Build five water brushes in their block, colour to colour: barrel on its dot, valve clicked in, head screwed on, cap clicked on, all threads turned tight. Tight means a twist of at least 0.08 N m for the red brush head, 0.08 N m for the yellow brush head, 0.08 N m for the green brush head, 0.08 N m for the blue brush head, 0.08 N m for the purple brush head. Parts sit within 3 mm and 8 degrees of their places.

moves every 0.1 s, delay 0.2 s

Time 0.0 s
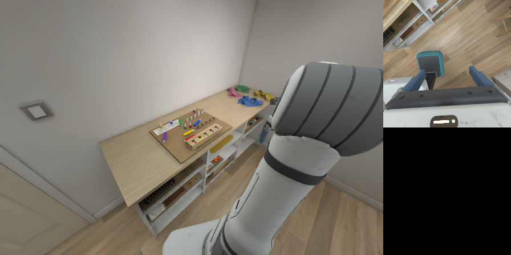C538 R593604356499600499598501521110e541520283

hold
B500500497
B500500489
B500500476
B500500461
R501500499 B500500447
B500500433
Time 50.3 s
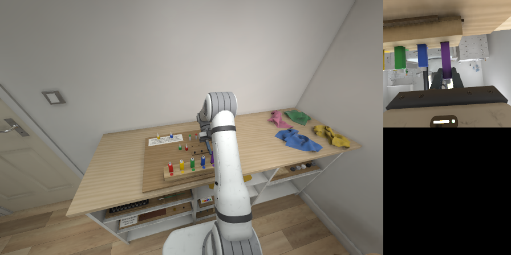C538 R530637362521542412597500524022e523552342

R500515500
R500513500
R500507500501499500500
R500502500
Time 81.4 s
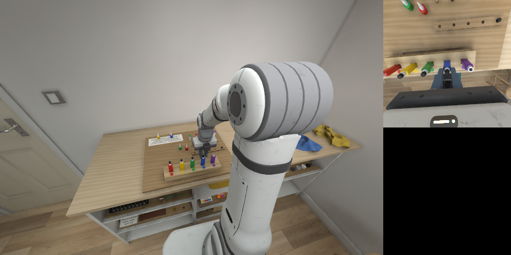C538 R515638359500600500597500524022e526520288

R501486501
R507482511500502500500
R517487528500505500500
R525498541500506500500
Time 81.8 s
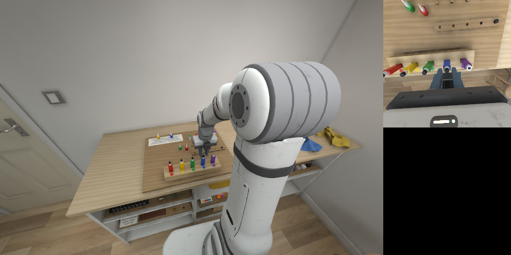C538 R515635359500600500597500524023e527519286

R531509546500507499500
R535515544500508499500
R537519541500508500500
R539522538501508500500
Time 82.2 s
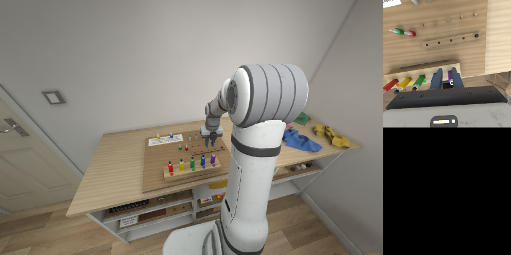C538 R527634377500600500599500514023e528522298

R540524535501507500500
R537526529501506499500
R530528522501505499500
R519526513500504500500
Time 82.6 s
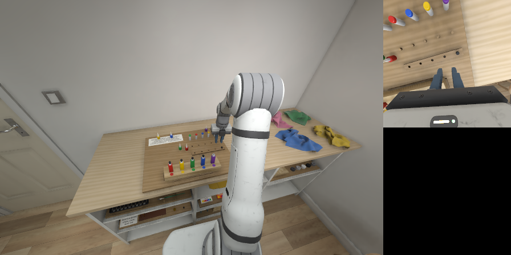C538 R543644393499600500600501503023e534530315

R509521506500502500500
R503513502
R501505500
R501502500
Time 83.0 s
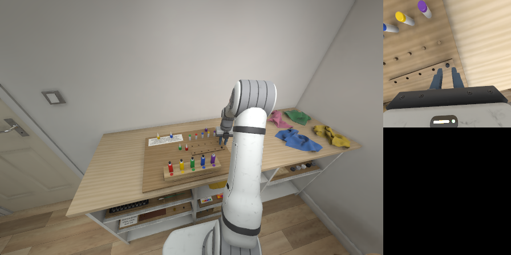C538 R550654398500600499600500498023e539537325

hold
hold
hold
R500507500
R500514500
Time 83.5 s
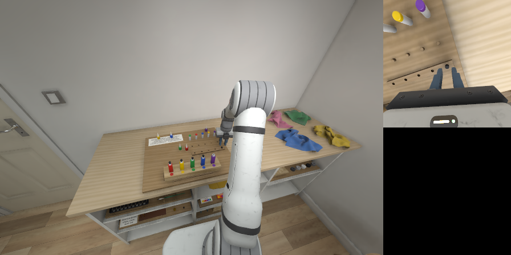C538 R551655398500600500600500498023e539538326

R500517500
R500515500501500500478
R500510500
R500504500
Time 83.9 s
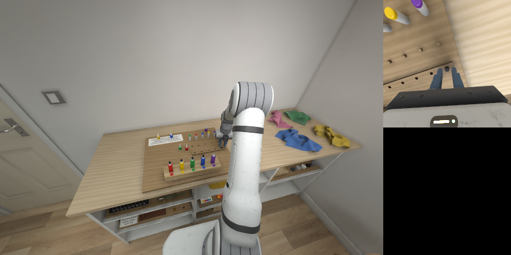C538 R551660398500600500600500498023e540540329

R500501500
hold
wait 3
R500492500
R499481498
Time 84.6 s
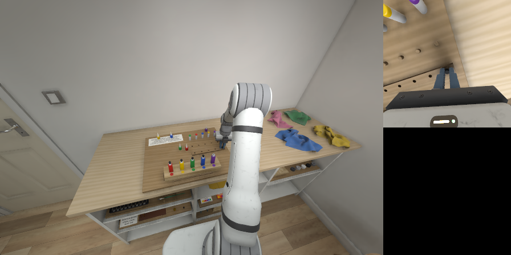C538 R551663398500600501600500498011e540541330

R493467491500498499500
R486460482499496500500
R479459473499494500500
R476463467500493500500
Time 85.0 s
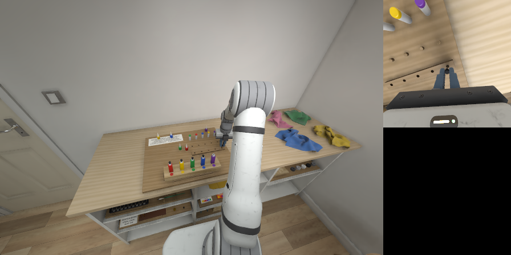C538 R550657397500600501600500499011e538537325

R475467462500492500500
R475470460499491500500
R478474460499492500500
R481479462500493500500
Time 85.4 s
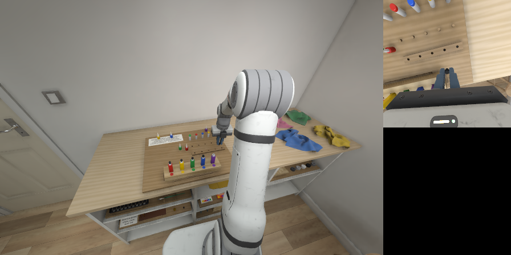C538 R541640385501600501600499508011e533526307

R485487466499494501500
R488496472499494501500
R493504483
R497508492
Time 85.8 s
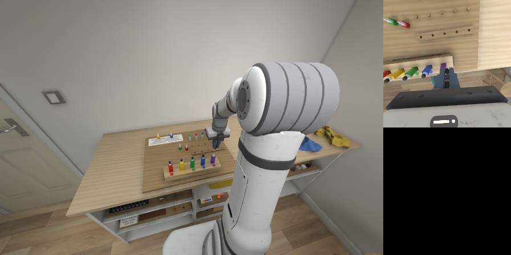C538 R532630369501600501598499520011e530520288

R499507497
hold
hold
hold
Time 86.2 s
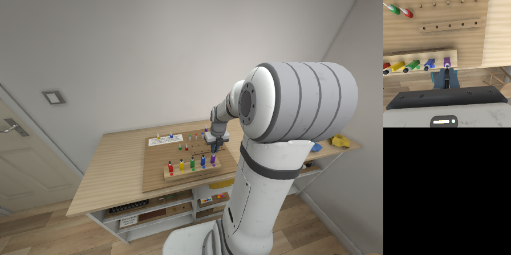C538 R529632362500600500597500524011e529519285

R500500501
hold
R500500500
hold
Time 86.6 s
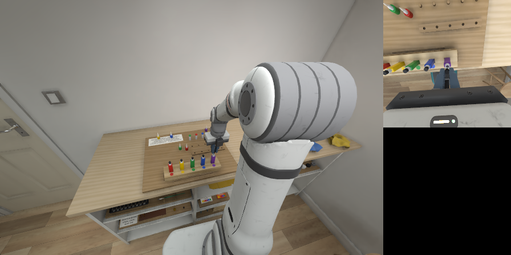C538 R529632362500600500597500524011e529519285

hold
R500501500
R500503501
R500506502
R500509502500499500500
R500511500
R500511500
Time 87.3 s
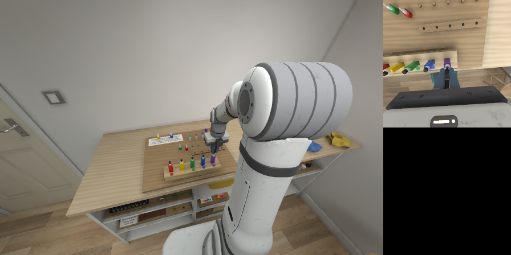C538 R529633362500600500597500523011e529520287

R500508500
R500506500
hold
hold
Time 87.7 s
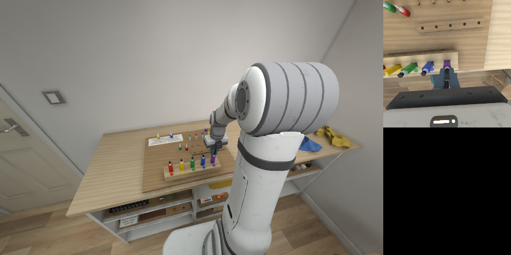C538 R529637363500600500597500524011e529520289

hold
hold
R500500501
hold
hold
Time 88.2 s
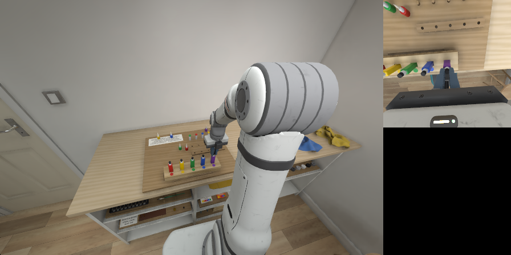C538 R529637363500600501597500524011e529520290

hold
R500500500501500500512
hold
R500500500500500500500
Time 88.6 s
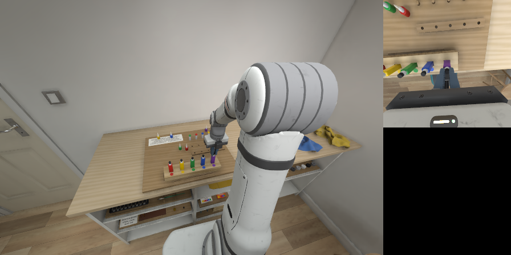C538 R529637363500600500597500524011e529520290

hold
R500500500500500500514
R500495499
R499488500500499500500
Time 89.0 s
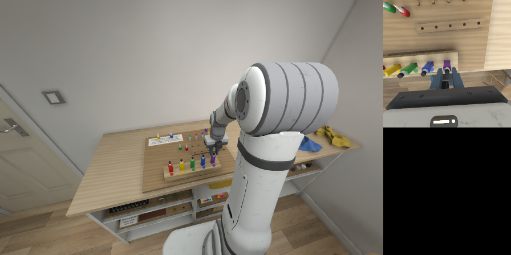C538 R529637363500600501597500524027e529520289

R491485511500487499500
R480486525499471499500
R470495536499459500500
R465505539500454500500
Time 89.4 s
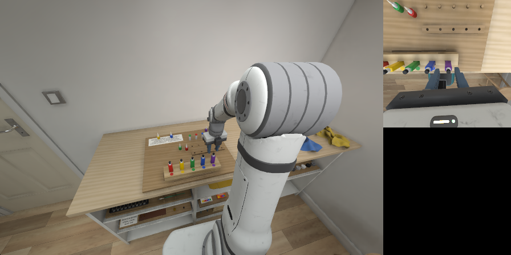C538 R528633365500600501595499532037e529520289

R462511538500453500500
R459513536500453500500
R457516533500453500500
R457518530500454500500
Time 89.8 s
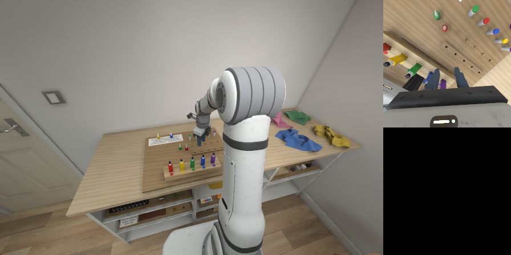C538 R511635382500600500548500588037e524524303

R462522524501461500500
R470525517501470500500
R482523510501482500500
R492518505500492501500
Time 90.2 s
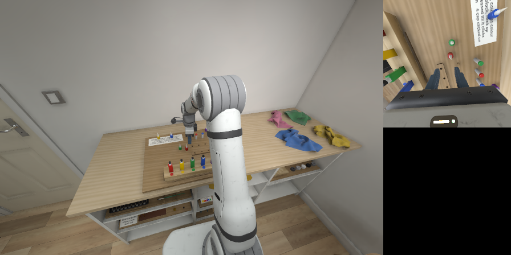C538 R494643394501600500487500599037e516532317

R498510501
R500504500
R500501499501500500500
hold
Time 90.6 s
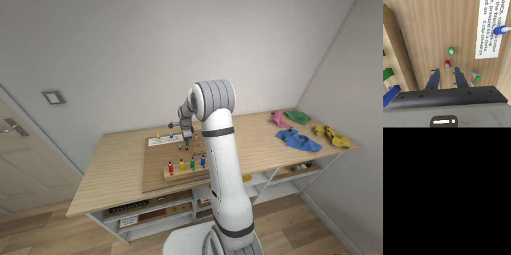C538 R491650396500600500475500597037e512537323

hold
R500507500
R500516500
R500523501
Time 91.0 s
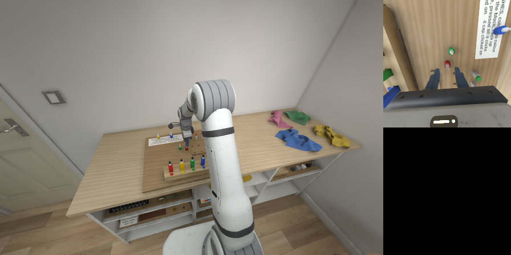C538 R491650396500600500475500597037e512537323

R500525501
R501523501
R501519500499500500464
R500511500
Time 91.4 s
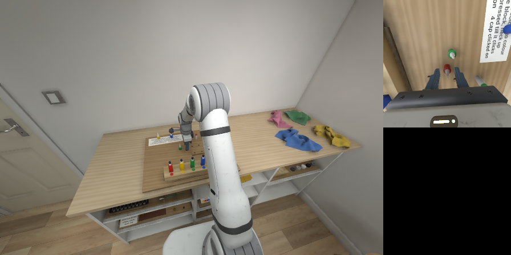C538 R491660396500600500475500597037e511540327

R500504500
R500500500
hold
hold
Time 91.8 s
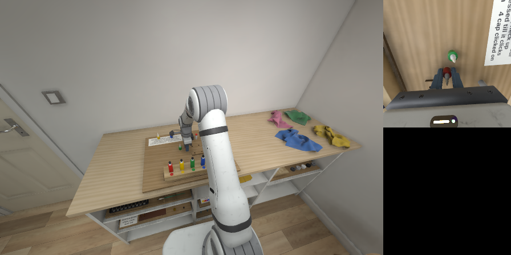C538 R491665396500600499475501597020e510543330

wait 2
R500491500
R499481498500498500500
R493470489500490500500
R485464480500480500500
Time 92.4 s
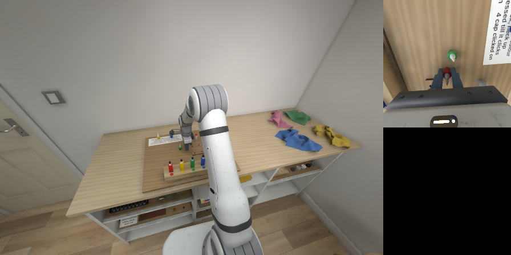C538 R491662396500600499475501597020e511542329

R480463471500470500500
R478467464500463500500
R477471460500459500500
R478473457499458500500
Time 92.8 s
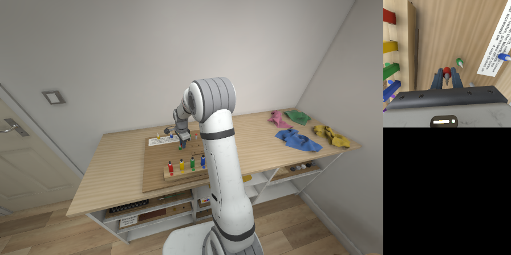C538 R484647386500600500443500582020e511534318

R481475455499457500500
R484476455500457500500
R488479456500458500500
R491484459499461500500
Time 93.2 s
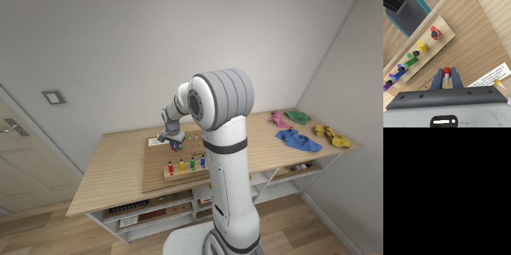C538 R476637370500600500408500540020e512525301

R493491466499468500500
R495498473499474500500
R498504483499484500500
R499508492500493500500
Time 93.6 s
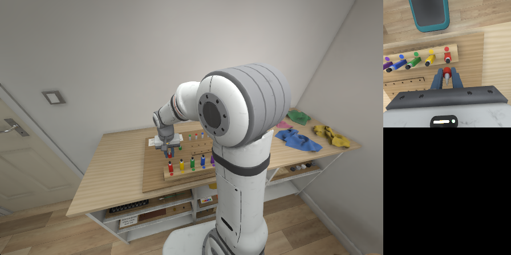C538 R471630351500600500402500479020e516521287

R500507498500497500500
R500503499
hold
hold
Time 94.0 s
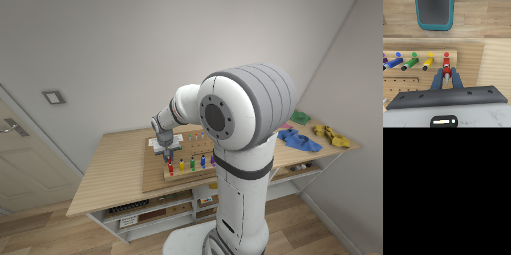C538 R471632348500600500406500467020e516520285

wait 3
R501501502
R501502503
R501503502
R500505500
R500507500
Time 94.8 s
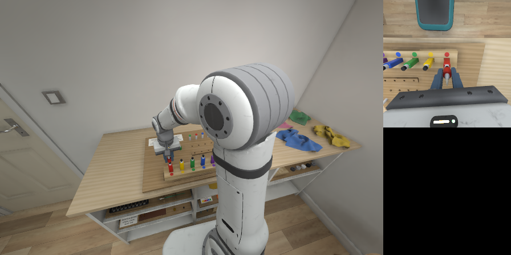C538 R471633348500600500405500467020e516520286

R500509500
R500509500
R500507500
R500504500
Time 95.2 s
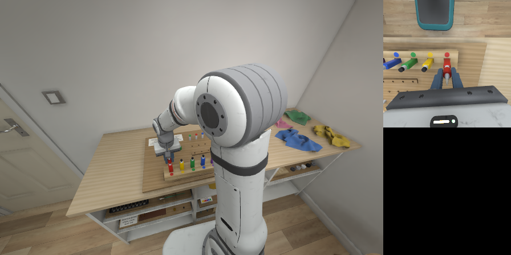C538 R472635348500600500405500467020e515521288

R500504500500502500500
R500504500500512500500
R500504500500525500500
R500504500500541500500
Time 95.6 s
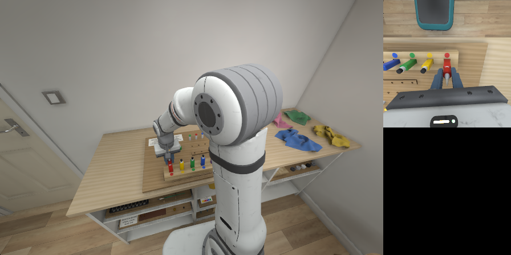C538 R471637349500600500405500468020e514521289

R500504500500550500500
R499504500500542500500
R499504500500528500500
R500504500500521500500
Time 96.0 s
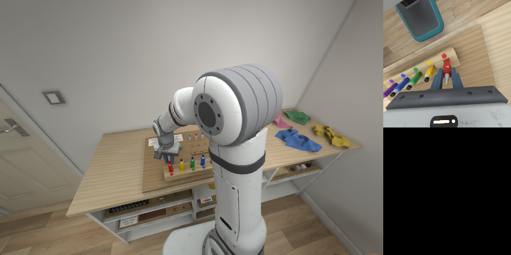C538 R471637349500600500402500522020e514521289

R500504500500520500500
R500504500500520500500
R500504501500523500500
R501504500499537500500
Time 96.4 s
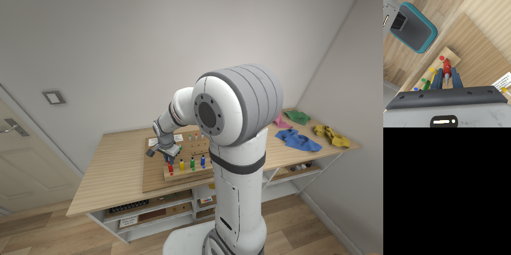C538 R471637348500600500417500555020e514521288

R501504500499551500500
R500501500500557501500
R499501500500558501500
R499501501500559500500
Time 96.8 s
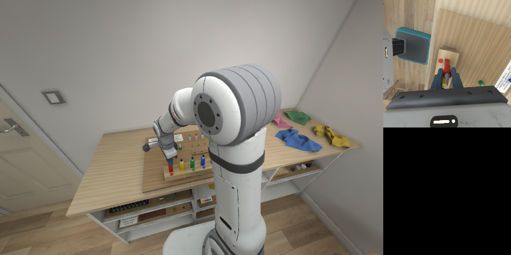C538 R472638348500600499457500590020e514521289

R499501501500559500500
R500501501500559501500
R500501501501558501500
R500501501501558501500
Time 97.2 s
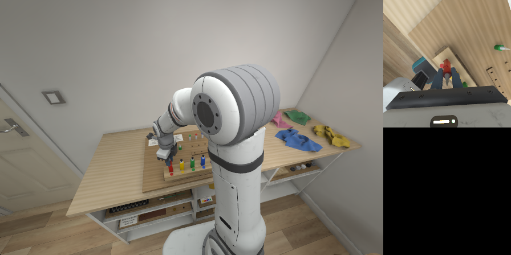C538 R471638348501600500541500591020e514521289

R499501501501559500500
R500501501500559500500
R500501501500559501500
R500501501501559501500
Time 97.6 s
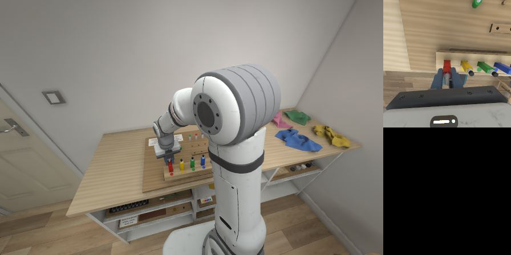C538 R471638348500600500596500526020e514521289

R500501500501559500500
R500501500501559500500
R500501501500559500500
R500501501500558501500
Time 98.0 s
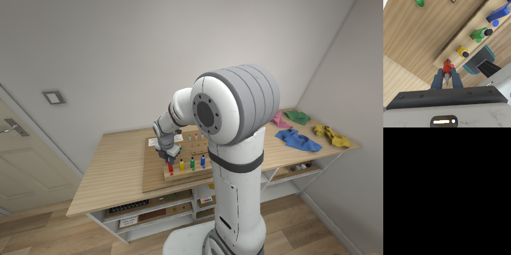C538 R471638348500600500582499443020e514521289

R500501501501558500500
R500501500501559500500
R500501501500557500500
R500501501500547501500
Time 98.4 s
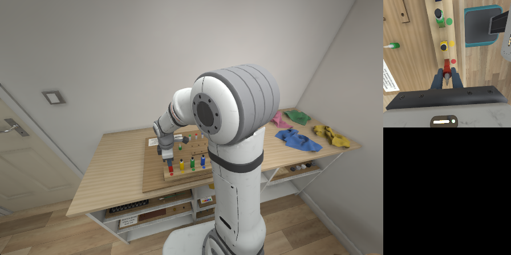C538 R471638348500600499508499400020e514521289

R500501501501534500500
R500501500501518500500
hold
hold
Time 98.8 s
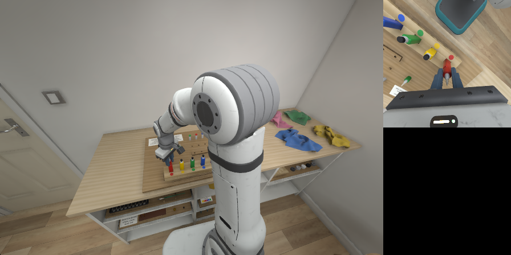C538 R471638348500600499443500418020e514521289

R500500500500500500500
hold
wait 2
R500500501500488500510
R500501501500474500507
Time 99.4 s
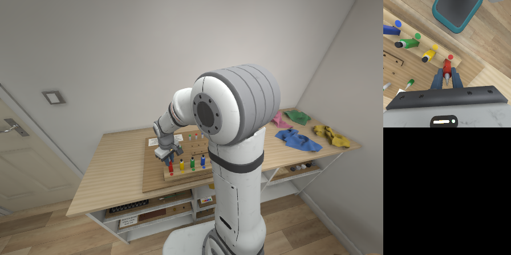C538 R472638348500600499438500421020e514521289

R499501501501459500500
R500500500501448500500
R500499499500443499500
R500500500500442499500
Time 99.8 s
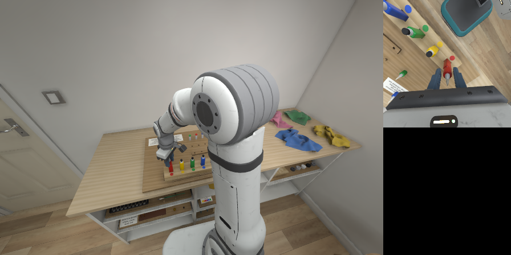C538 R472639348500600499461500408030e514521289

R500500501500442500500
R500500500500442500500
R500500500500441499500
R500500500500441499500
